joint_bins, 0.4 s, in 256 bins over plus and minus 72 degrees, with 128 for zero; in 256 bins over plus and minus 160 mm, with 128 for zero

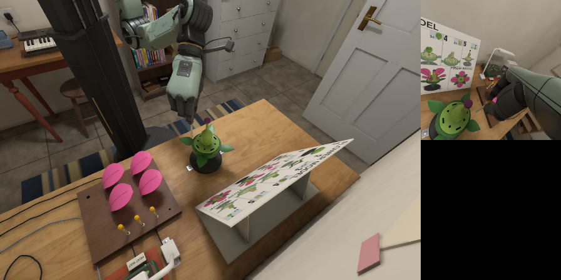R joints 32 11 109 -34 -95 50, 464 -362 1069, 1 -6 -100, -3 -100 6, 0, tips 19 42 148, 22 68 150, 8 54 76, -13 51 67. Torso joints 829. Base. Camera 591 -754 1470, -10 62 -78, 98 21 4

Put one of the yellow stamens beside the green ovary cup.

123 127 121 126 132 137 1 128 128 128 128 129 128 128 128 127 128 129 128 128 128 128 128
